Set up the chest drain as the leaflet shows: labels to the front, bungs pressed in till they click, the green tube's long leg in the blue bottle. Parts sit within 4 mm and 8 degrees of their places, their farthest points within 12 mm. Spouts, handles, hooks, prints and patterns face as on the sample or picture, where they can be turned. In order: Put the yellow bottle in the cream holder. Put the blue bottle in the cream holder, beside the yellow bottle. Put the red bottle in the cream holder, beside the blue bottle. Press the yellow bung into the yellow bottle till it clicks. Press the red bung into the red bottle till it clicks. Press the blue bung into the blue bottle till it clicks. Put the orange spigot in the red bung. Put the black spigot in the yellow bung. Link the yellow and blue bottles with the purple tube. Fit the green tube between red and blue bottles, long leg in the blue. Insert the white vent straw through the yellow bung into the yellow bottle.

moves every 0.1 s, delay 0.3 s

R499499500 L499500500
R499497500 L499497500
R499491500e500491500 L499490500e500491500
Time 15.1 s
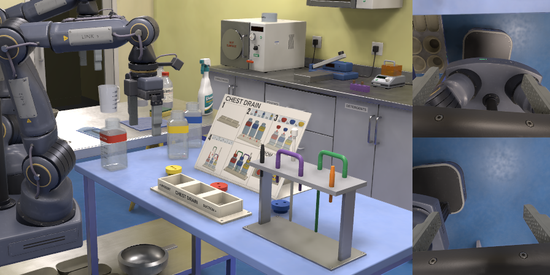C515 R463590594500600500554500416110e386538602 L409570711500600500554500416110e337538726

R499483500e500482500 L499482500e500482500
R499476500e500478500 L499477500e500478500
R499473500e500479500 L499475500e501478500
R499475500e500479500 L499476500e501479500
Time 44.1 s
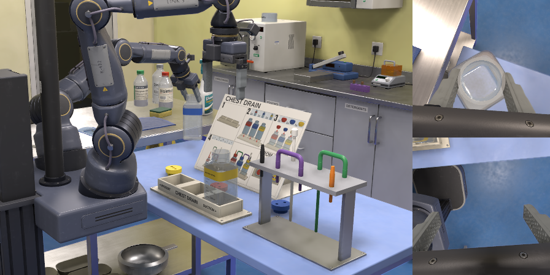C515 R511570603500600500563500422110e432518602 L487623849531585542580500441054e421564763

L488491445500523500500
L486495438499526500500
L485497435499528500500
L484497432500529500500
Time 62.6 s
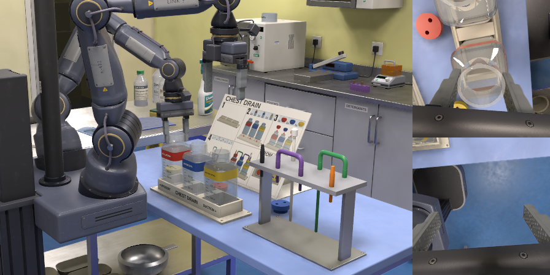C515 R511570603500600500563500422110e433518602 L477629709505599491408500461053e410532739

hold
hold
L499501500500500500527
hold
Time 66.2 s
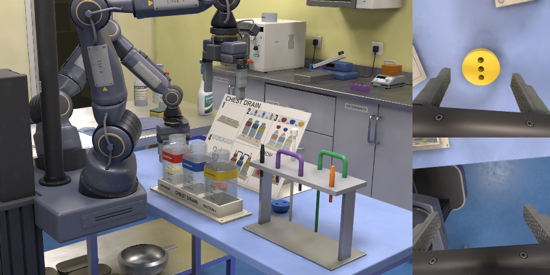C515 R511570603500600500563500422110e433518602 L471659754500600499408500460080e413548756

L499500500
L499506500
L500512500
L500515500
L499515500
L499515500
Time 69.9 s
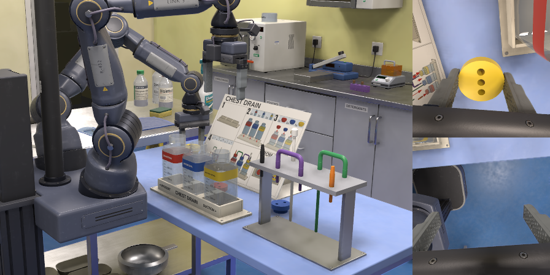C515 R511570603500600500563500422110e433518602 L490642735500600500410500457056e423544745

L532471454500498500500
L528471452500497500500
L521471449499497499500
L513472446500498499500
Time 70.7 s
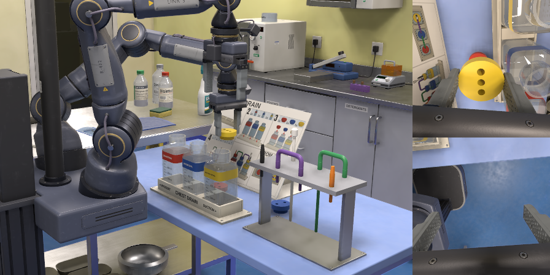C515 R511570603500600500563500422110e433518602 L517618694500600500414500450056e443548717

L489513468499498500500
L494521486
L497515496
hold
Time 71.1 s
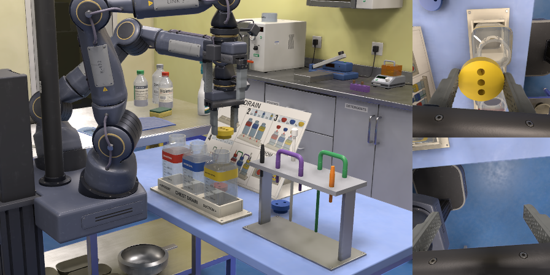C515 R511570603500600500563500422110e433518602 L513612670501600500415501447056e443545705

hold
hold
L499499500
hold
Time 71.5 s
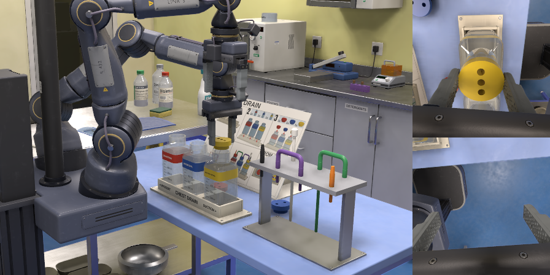C515 R511570603500600500563500422110e433518602 L512618666500600500416500446056e444547705

L499502500
L498506500
L498509500
L499510500
L499510500
L499511500
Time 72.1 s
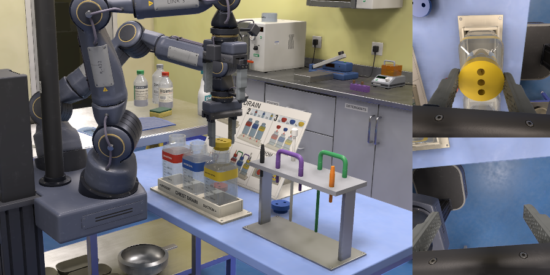C515 R511570603500600500563500422110e433518602 L512619666500600500416500446056e444547704

L499514500
L499517500
L499518500
L499515500
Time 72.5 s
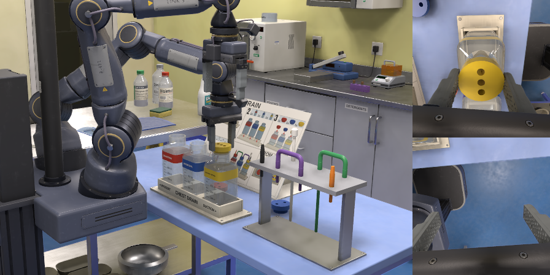C515 R510570603500600500563500422110e433518602 L512622666500600500416500446056e445548705

L499513500
L499509500
L499504500
L499499501
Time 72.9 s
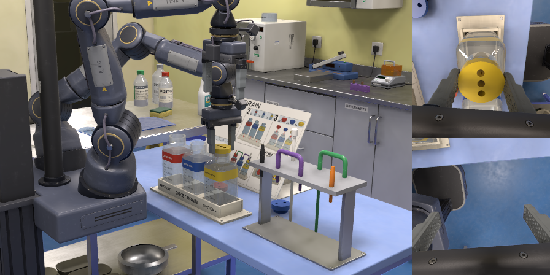C515 R510570603500600500563500422110e433518602 L512624666501600500415500447056e445548705

L499497501
hold
hold
L498497500
hold
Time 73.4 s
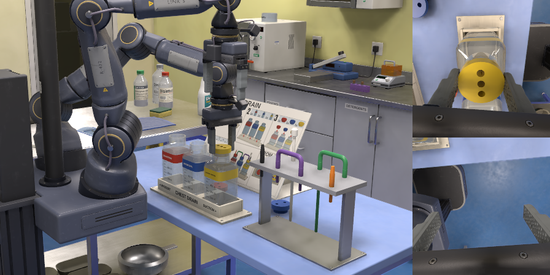C515 R511570603500600500563500422110e433518602 L512624666500600500416500446056e445548705

hold
hold
L498498500500500500524
hold
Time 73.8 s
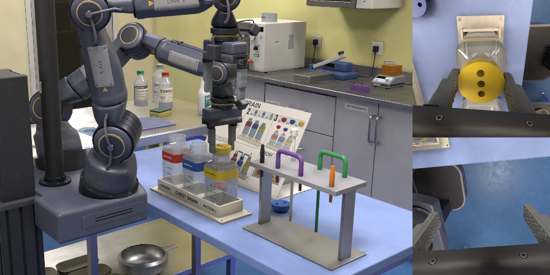C515 R511570603500600500563500422110e433518602 L512624666500600500416500446056e445548705

hold
hold
hold
hold
L499492502500501500500
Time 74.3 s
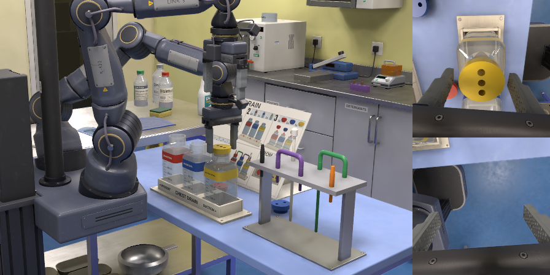C515 R511570603500600500563500422110e433518602 L512623666500600500416500446078e445548705

L499479506500504500500
L499473514499511499500
L498479525498521499500
L498489533498528500500
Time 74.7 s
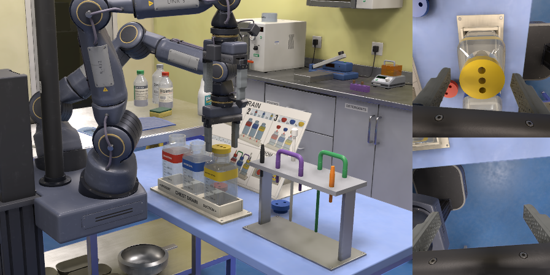C515 R511570603500600500563500422110e433518602 L512622666500600500415500447080e445548705

L498495536498531500500
L498499535497531500500
L498503534497531500500
L497508534497531500500
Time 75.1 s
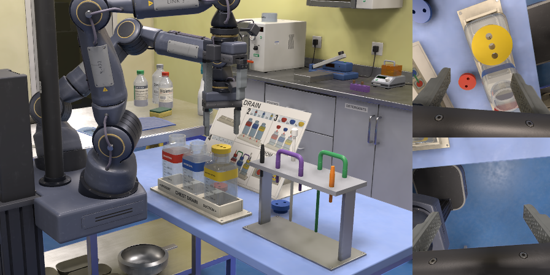C515 R511570603500600500563500422110e433518602 L512614678500600497402499479080e442545712

L497512532498531500500
L498517531498531500500
L498524531497532501500
L498535528498528501500
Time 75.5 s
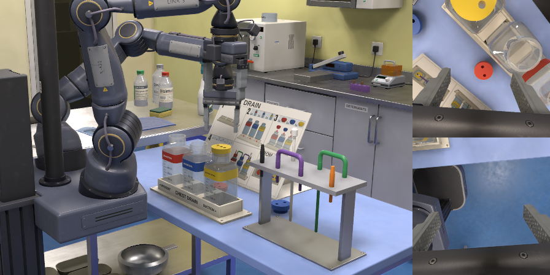C515 R511570603500600500563500422110e433518602 L512616693497600493403499525080e441548724

L498548521499521500500
L497557514499515500500
L498560509499509500500e511531513
L499554505500504500500
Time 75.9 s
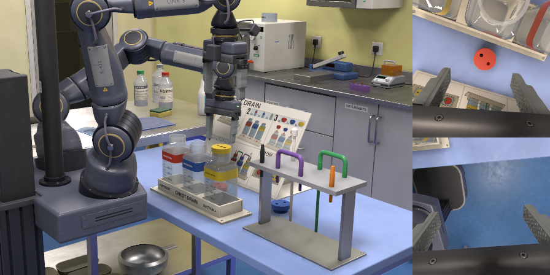C515 R511570603500600500563500422110e433518602 L512629705493599492422500563080e442555733

L499543502
L498528500
L498513500
hold
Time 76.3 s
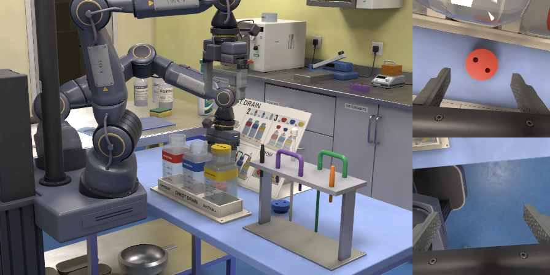C515 R511570603500600500563500422110e433518602 L511653709491599492431500572080e447568738

hold
hold
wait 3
L498499501
hold
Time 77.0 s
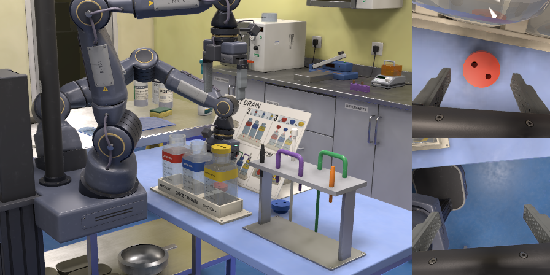C515 R511570603500600500563500422110e433518602 L511659709491599492430500572080e448571739

hold
L499499500
L499502500
L499509500
L498514500500501500500
L498515500
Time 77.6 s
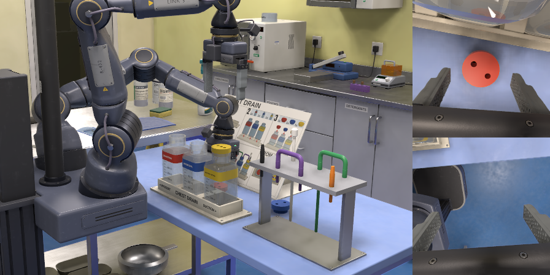C515 R511570603500600500563500422110e433518602 L511659709491599492430500572080e448571739

L498515500
L498515500
L498511500
hold
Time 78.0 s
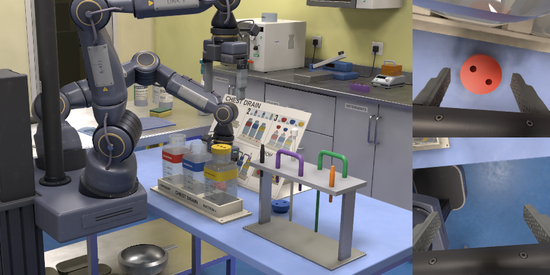C515 R511570603500600500563500422110e433518602 L511665709491599492431500572080e449574739

hold
L499499500
hold
L499499500500500500467
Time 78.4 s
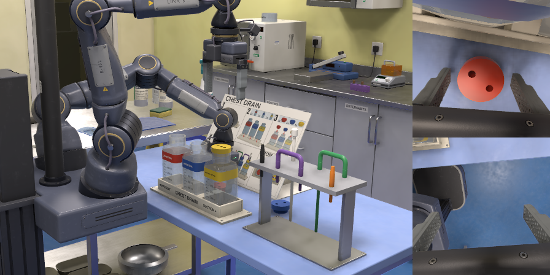C515 R511570603500600500563500422110e433518602 L511669709491599492431500572080e450576738

hold
hold
hold
hold
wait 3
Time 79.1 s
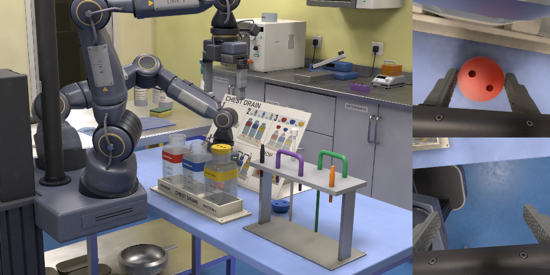C515 R511570603500600500563500422110e433518602 L511669709491599492431500572058e450576738

L499495500
L499488500
L499482500
L499478500
L498482500
